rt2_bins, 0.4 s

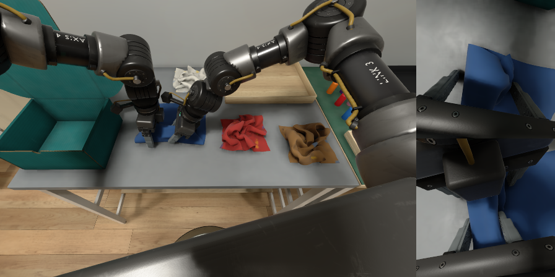R 504 16 20, 15 54 -83, 97 -24 2, 47. L 530 82 18, 3 10 -99, 97 -23 0, 96. Base. Head -14 55. Camera 120 -17 513, 56 -14 -82, -24 -97 0

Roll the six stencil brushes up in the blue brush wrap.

0 128 128 128 128 128 128 151 127 128 128 128 128 128 46 128 128 128 128 128
